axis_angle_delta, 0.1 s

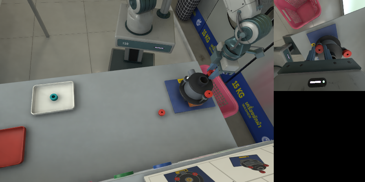R 458 302 955, 0 0 -100, 100 3 0, 27. Camera 844 -38 1463, -46 7 -88, -6 99 11

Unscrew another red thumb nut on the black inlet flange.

position: 0.1 0.0 0.0; rotation: 0.00 -0.02 1.00 28.5; gripper: 0.0
